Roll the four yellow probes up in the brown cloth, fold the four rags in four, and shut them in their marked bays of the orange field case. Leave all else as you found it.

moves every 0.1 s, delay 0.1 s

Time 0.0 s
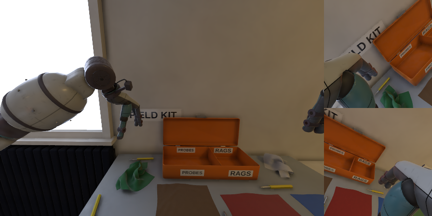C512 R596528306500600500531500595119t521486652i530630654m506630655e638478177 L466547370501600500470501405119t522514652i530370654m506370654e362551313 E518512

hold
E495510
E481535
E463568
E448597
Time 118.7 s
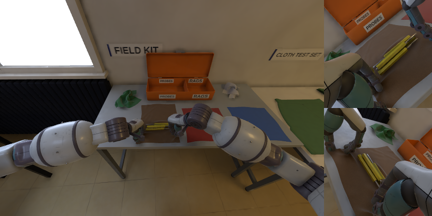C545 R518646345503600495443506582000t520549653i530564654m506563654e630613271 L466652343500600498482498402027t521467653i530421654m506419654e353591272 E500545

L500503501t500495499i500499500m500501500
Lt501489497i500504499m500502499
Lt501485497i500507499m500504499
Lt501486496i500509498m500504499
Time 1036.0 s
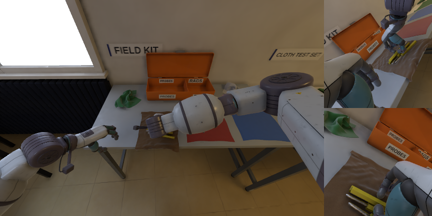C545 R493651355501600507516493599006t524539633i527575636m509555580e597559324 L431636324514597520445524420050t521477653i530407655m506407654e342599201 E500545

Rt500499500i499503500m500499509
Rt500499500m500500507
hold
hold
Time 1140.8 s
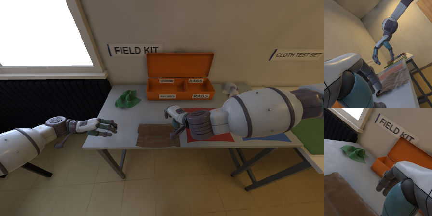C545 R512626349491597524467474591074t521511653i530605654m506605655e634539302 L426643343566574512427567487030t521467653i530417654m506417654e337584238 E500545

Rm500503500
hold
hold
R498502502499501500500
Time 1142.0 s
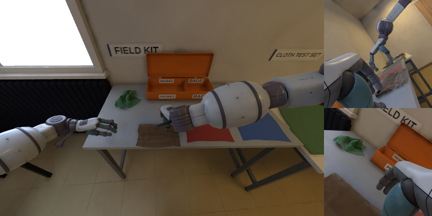C545 R503632353496599514482486597080t522508653i530608654m506608654e620541313 L426643344566574512427567487030t521467653i530417654m506417654e337585238 E500545

R483512509494509499500e472506517
R486515508494508499500e475509514
R489516507496507499500e479509511
R493519504497505499500e484512508
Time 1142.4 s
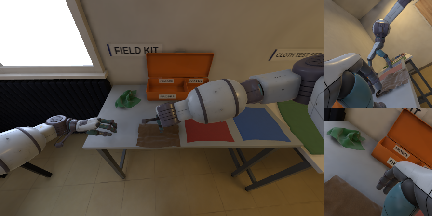C545 R497637356499600505494495600081t522507653i530608654m506609654e609543320 L426643344566574512427567487030t521467653i530417654m506417654e337585238 E500545

R495520502498504500500e488513505
R496519501
R497516501499502500500
R498512501
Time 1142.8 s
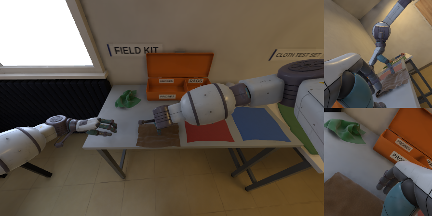C545 R494645357500600502499498600081t522507653i530608654m506609654e604548323 L426643344566574512427567487030t521467653i530417654m506417654e337585238 E500545

R499508501
R500503501500500500500
hold
hold
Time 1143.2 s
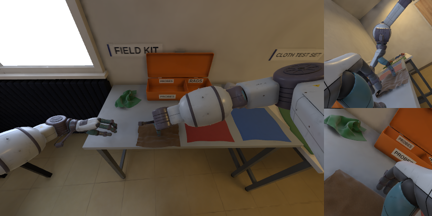C545 R494648357500600501500499600081t522507653i530608654m506609654e602551323 L426643344566574512427567487030t521467653i530417654m506417654e337585238 E500545

hold
R499502500
R499503500
R500504499
R500503499
R500504500
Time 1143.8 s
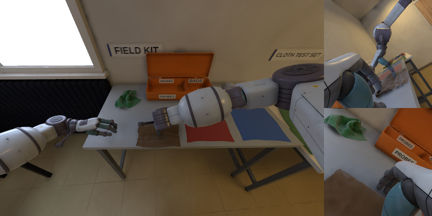C545 R494649357500600501500499600081t522507653i530608654m506609654e602552323 L426643344566574512427567487030t521467653i530417654m506417654e337585238 E500545

R500504500
R500504500
R500503500
R500503500
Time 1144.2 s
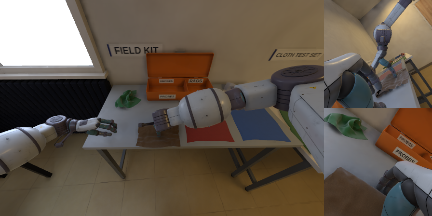C545 R494650357500600501500499600081t522507653i530608654m506609654e602553323 L426643344566574512427567487030t521467653i530417654m506417654e337585238 E500545

R500503500e497499501
R500504500
R500500500
hold
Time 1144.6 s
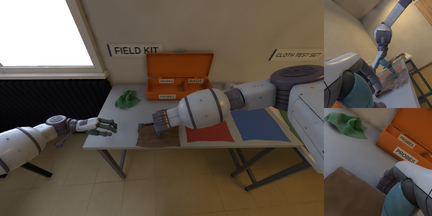C545 R494651357500600502500498600082t521507653i530608654m506609654e601553324 L426643344566574512427567487030t521467653i530417654m506417654e337585238 E500545

hold
hold
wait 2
Rt500501500i500499500
Rt500505500i500497500m500499500
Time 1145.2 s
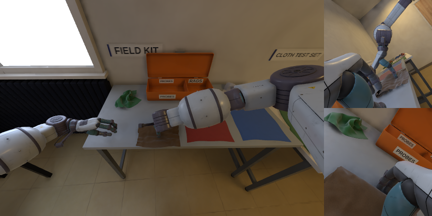C545 R494651357500600501500499600082t521507653i530608654m506609654e602553323 L426643344566574512427567487030t521467653i530417654m506417654e337585238 E500545

Rt500508500i500495500m500498500
Rt500509500i500494500m500496500
Rm500496500
Rt500507500i500495500m500495500
